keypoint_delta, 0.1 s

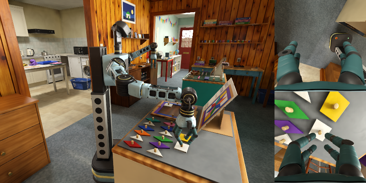R 222 436 595, 0 100 1, 100 0 3, 21, tips 19 -18 131, 19 19 131, -19 19 131, -19 -18 131. L 177 243 1635, 0 100 0, -6 0 -100, 112, tips 19 66 131, 19 -66 131, -19 -66 131, -19 66 131. Base. Camera 504, 0 31 95, 100 0 0

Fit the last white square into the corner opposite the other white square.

R500503495497500498506500498t500500500i500500500m500500500r500500500 L500500500 B500500500
